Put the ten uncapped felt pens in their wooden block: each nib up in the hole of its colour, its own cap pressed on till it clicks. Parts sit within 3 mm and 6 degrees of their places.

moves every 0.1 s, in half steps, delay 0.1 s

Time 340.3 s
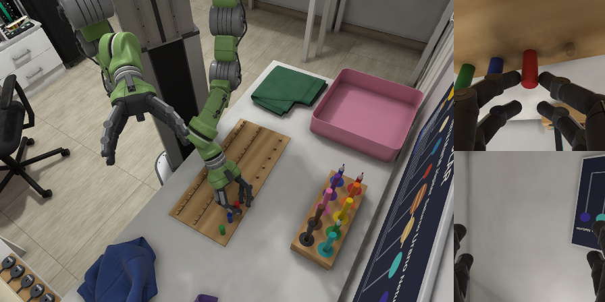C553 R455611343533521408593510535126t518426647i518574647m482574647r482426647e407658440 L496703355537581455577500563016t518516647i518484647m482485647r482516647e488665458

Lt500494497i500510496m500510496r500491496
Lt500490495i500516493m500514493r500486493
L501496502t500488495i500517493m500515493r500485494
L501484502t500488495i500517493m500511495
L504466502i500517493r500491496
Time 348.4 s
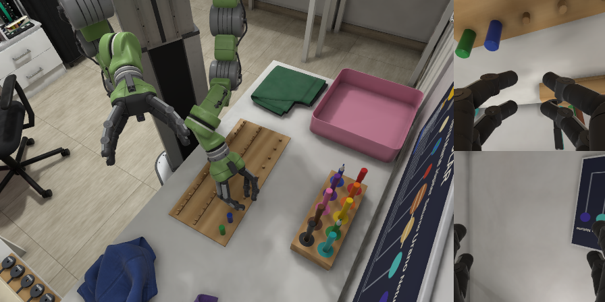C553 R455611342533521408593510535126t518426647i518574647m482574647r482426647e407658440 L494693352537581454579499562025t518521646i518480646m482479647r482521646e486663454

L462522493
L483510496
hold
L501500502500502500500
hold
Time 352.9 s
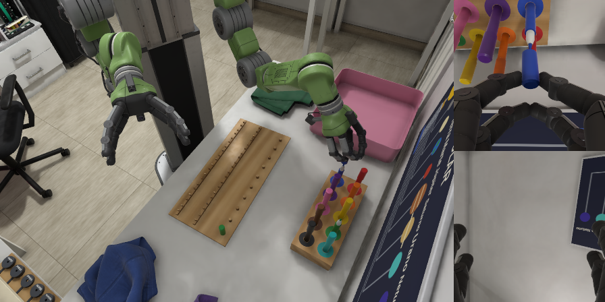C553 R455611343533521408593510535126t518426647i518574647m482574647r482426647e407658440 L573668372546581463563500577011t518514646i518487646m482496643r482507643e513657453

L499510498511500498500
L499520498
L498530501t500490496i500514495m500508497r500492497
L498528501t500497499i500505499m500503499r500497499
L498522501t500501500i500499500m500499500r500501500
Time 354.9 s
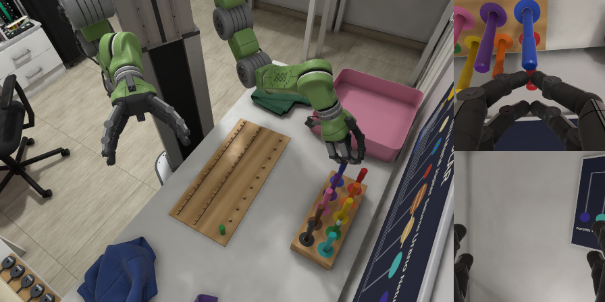C553 R455611343533521408593510535126t518426647i518574647m482574647r482426647e407658440 L573671372546582466563496577000t519507647i518493647m482494647r482508647e512657452

L498506501t500491495i500514493m500515493r500485493
L498514501t500486493i500520490m500521489r500479489
L498524501t500492497i500511495m500512494r500488494
L499534503t500495498i500507497m500509496r500491496
L498546504t500490495i500514493m500516492r500484492
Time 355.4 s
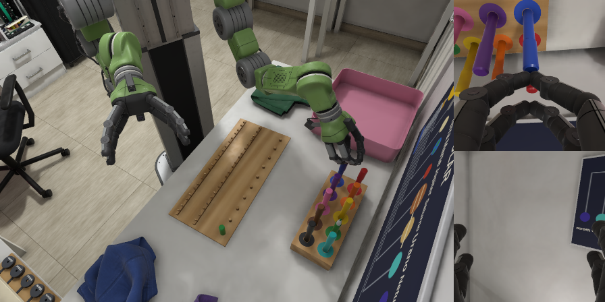C553 R455610343533521408593510535126t518426647i518574647m482574647r482426647e407658440 L573672371547581466563496577000t518506646i518495646m482495647r482506647e512658453

L499548503t500487494i500519491m500521489r500479489
hold
hold
Lm500520489
L502540503i500518492
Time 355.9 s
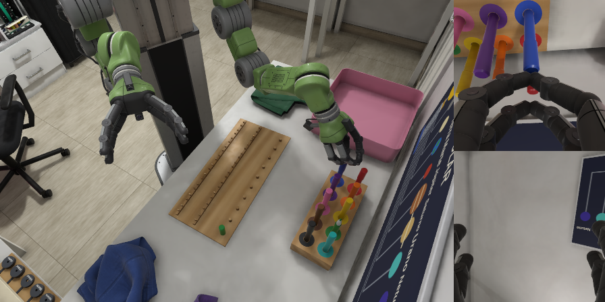C553 R454610343533521408593510535126t518426647i518574647m482574647r482426647e407658440 L573673371548581465563496577000t518505645i518495645m482496647r482506647e512658453

L502518503t501494496i500510495m500511493r500487493
L501496502t501506500i500496500m500496498r500502498
L500486500t501514501i500486502m500485500r500513500
L492480498t500514502i500485502m500485501r500514501
L464484495499502498500t500510501r500512501
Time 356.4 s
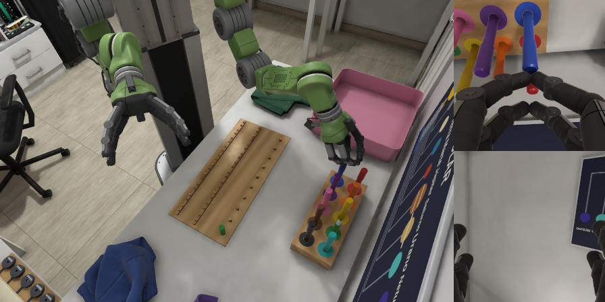C553 R455611342533521408593510535126t518426647i518574647m482574647r482426647e407658440 L573672371546582467563496577003t519511646i518492645m482492645r482509645e512657452

L435494487499504498500
L411510478500508500500
L395520469498510501500
L389528466498512501500
L387530467498512501500
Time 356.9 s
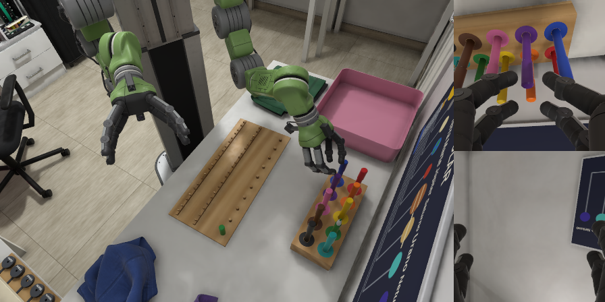C553 R455611343533521408593510535126t518426647i518574647m482574647r482426647e407658440 L552673365544582463568496573025t519521647i518480647m482480647r482520646e503659453

L385530468498512501500
L385530468497512502500
L387532467497514502500
L389532466498514501500
L389534466498512501500
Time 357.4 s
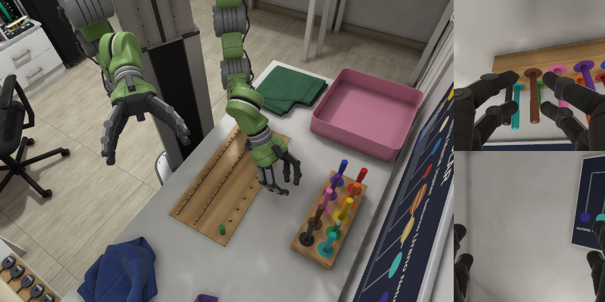C553 R455611343533521408593510535126t518426647i518574647m482574647r482426647e407658440 L522682356539581457576498565025t519521647i518480647m482480647r482521646e494661453

L389536466497512502500
L389536466497514502500
L390536468497514502500
L400534469499512503500
L414532472499510503500
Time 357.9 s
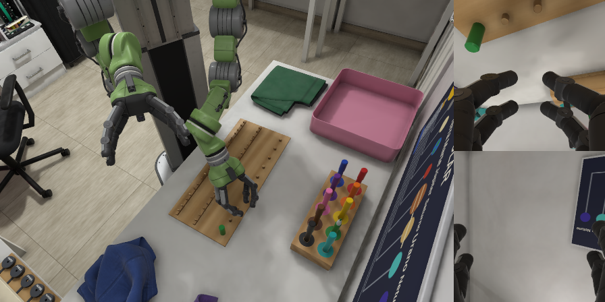C553 R455611342533521408593510535126t518426647i518574647m482574647r482426647e407658440 L492691346534581452582499557025t519521647i518480647m482480647r482521646e485660449

L440526476
L465518486
L487508494498502501500
hold
hold
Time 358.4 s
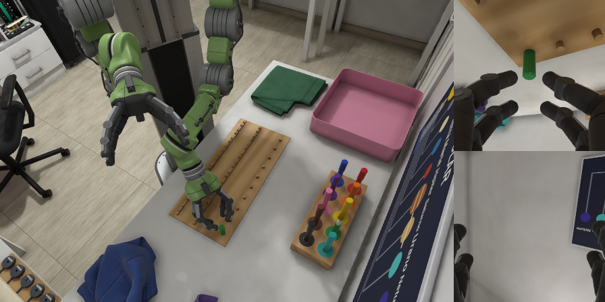C553 R455611342533521408593510535126t518426647i518574647m482574647r482426647e407658440 L481697342532581451584500554025t519521647i518480647m482480647r482521646e482659446

hold
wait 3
L501498502
hold
hold
L506506494
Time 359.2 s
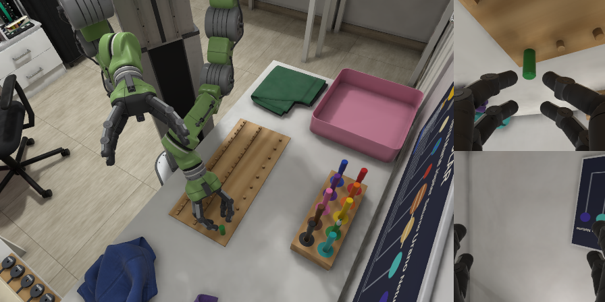C553 R455611342533521408593510535126t518426647i518574647m482574647r482426647e407658440 L481697342531581450585500553025t519521647i518480647m482480647r482521646e482659446

L510516486
L513522483
L513522483
L510518486
L507512493t500497500i500503500m500504500r500498500
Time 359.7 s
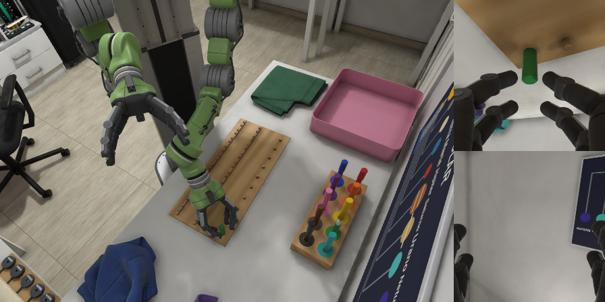C553 R455611342533521408593510535126t518426647i518574647m482574647r482426647e407658440 L484702337532581451585500553025t519521647i518480647m482480647r482521646e482658443

L503504498t500495500i500505500m500506500r500495500
L503502501i500505500
Lt500495500i500505500m500505500r500495500
Lt500495500i500505500r500495500
Lt500497499i500505498m500505498r500496499
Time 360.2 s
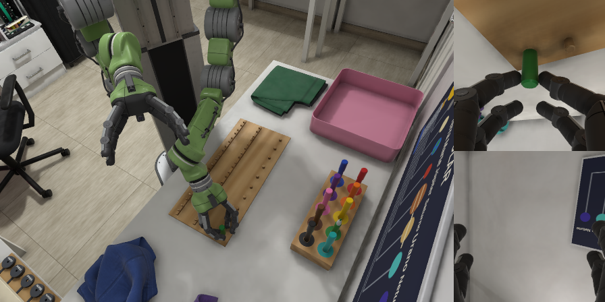C553 R455611342533521408593510535126t518426647i518574647m482574647r482426647e407658440 L484703336531581450585500553015t519515647i518484647m482487647r482515647e483658442

Lt500493497i500512495m500511495r500490496
Lt500488494i500520490m500518491r500484492
Lt500487494r500485493
L499490503t500486494i500520491m500512494r500488494
L499476503t500489496i500516494m500509497r500491497
